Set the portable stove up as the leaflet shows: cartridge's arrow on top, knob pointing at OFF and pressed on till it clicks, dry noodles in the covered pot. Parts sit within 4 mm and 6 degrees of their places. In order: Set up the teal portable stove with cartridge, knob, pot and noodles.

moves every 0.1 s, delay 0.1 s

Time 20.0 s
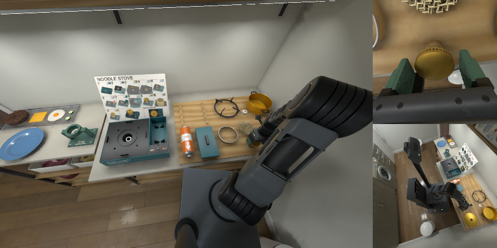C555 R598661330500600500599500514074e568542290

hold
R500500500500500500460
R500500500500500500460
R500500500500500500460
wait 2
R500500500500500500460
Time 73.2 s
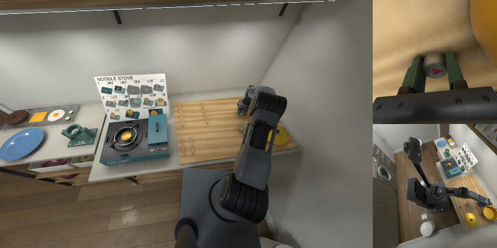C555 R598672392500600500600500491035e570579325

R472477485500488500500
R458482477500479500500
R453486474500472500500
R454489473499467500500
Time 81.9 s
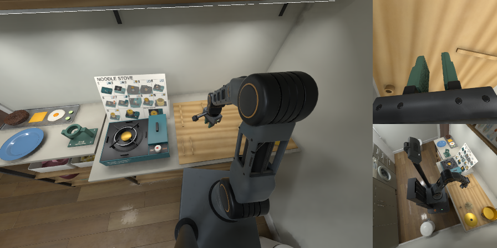C555 R536648354499600501454499589024e539538292

R559503531501531499500
R559502531501531499500
R558502530500530499500
R559503531500530499500
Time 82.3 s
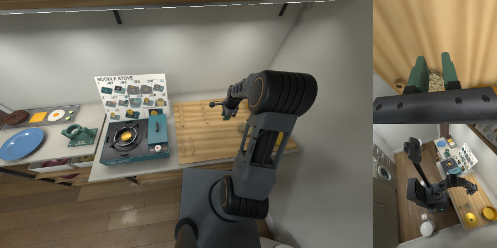C555 R562649367499600502499498600024e549543301

R559503531501531499500
R559503531501531499500
R559503531501531499500
R559503531501530499500
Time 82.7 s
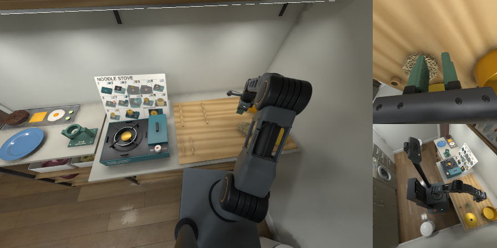C555 R588650380501600502544498590024e561553310

R556502529501525500500
R552502528501520500500
R541503522500512499500
R527502515500505499500
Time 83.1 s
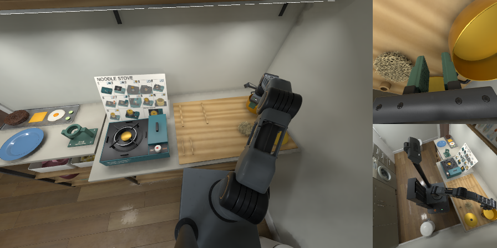C555 R611651392501600502572498569024e573571319

R513501508
R504501503
hold
hold
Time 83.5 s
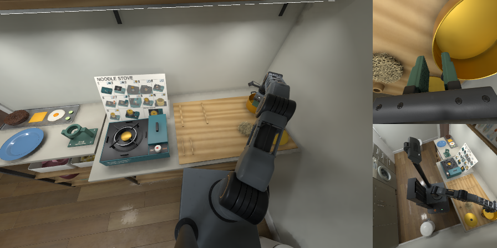C555 R617651395502600502574498568024e577580322

R501509500
R501518500500499500500
R501524500
R501524500
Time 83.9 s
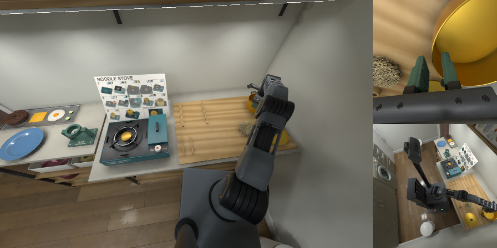C555 R617657395502600502573498568024e577582322

R500521500
R500514500
R500507500
hold
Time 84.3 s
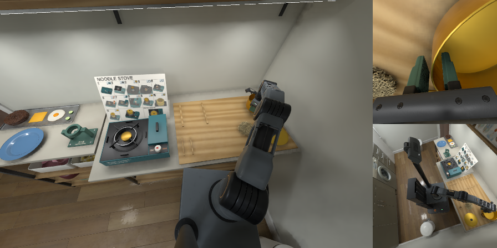C555 R617665395502600502573498568024e578586324

R500500500
R500500500500500500476
hold
hold
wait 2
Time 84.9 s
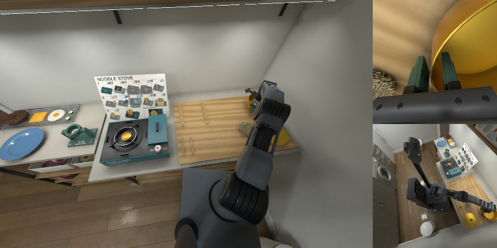C555 R617665395502600502573498568020e578587324

hold
hold
R500500500500500500500
hold
hold
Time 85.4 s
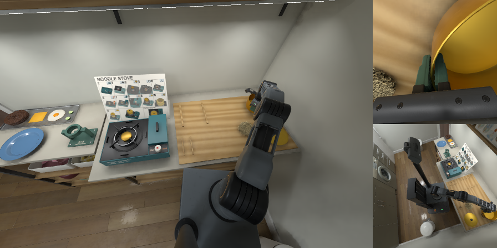C555 R617665395502600502573497568005e578586324

R491492497
R480484492500499500500
R465481487501496500500
R452483482500493500500
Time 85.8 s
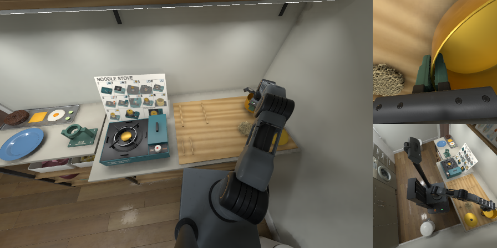C555 R611661393502600502572497569005e576580322

R445485478500489500500
R443487477500486500500
R442488477500485500500
R441488477500484500500
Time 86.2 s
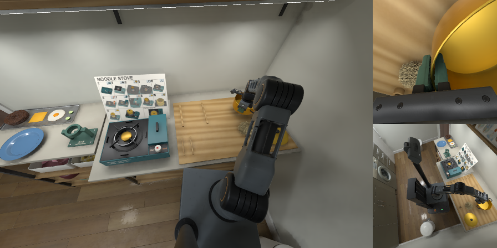C555 R587655383502600503559497581005e564560315

R441488477499484500500
R441488477499484500500
R441488477500485500500
R441488477500485501500
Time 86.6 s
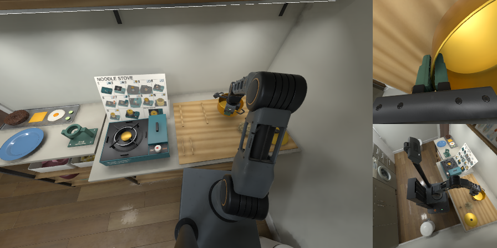C555 R561650373501600503537497593005e551548306

R442488477500484501500
R442488478500484500500
R441487478500485500500
R441487478500485501500
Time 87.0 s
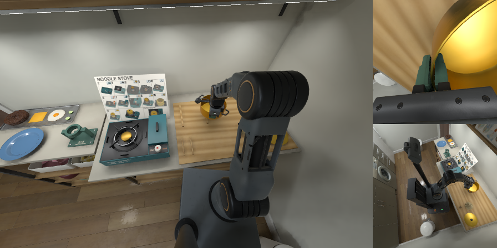C555 R535644363501600503514497599005e540540297

R441488477500484501500
R441488477500484500500
R441488478500484500500
R441488478500484501500
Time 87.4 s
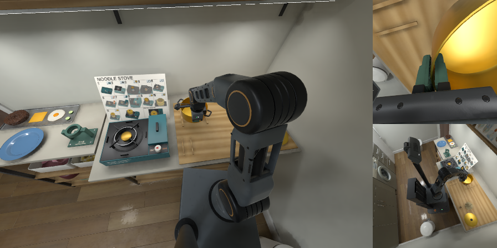C555 R509639352500600503490497599005e532537288

R441489478500485501500
R440490478500485501500
R439493477500484501500
R440495477500484500500
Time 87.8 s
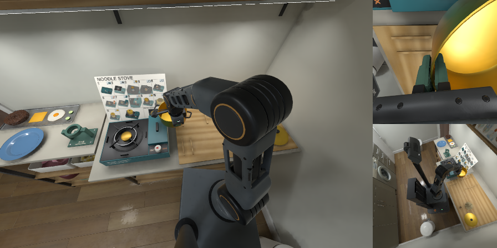C555 R482635342499600503467497594005e525536284

R440497478500485500500
R439498478500485501500
R439499477500485501500
R440499477500485501500
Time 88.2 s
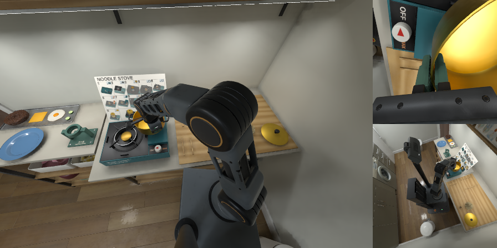C555 R456634332499600502446497584005e514540283

R442499478500488501500
R445500480500491501500
R458501485500495501500
R471502490500498501500
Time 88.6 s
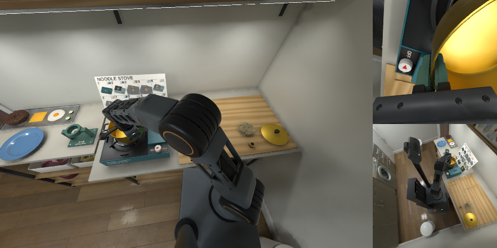C555 R432634322499600502433498574005e501547282

R485502495
hold
hold
hold
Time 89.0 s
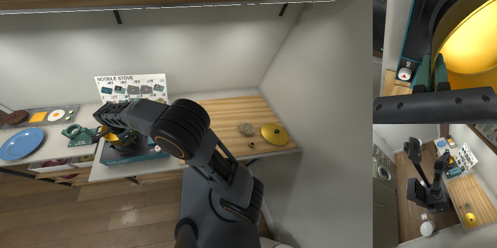C555 R427635320498600502432498573005e496550282

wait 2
R500500500
R500501500
R500503500
R500504500
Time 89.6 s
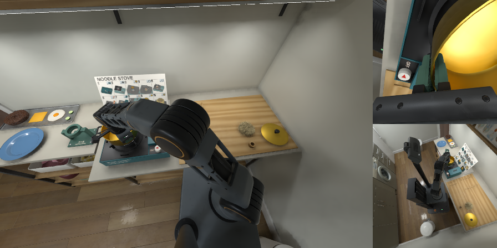C555 R427635320498600502432498573005e496550282

R500505500
R500504500
R501503500
R501502500
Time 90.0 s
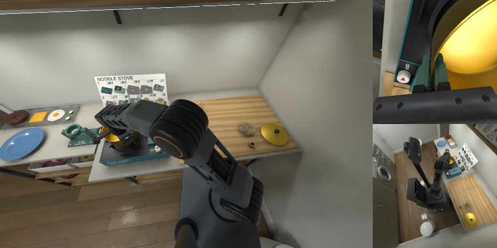C555 R427638320498600502432498573005e495551283

R500501500
hold
hold
R500501500499500500513
hold
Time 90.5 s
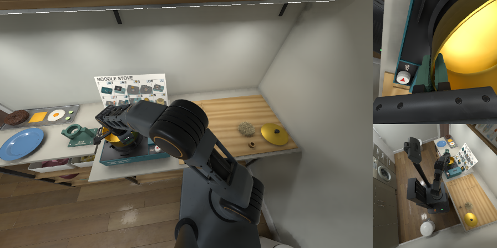C555 R427638320498600502432497573005e495551283

R500500500
R500500500500500500500
hold
hold
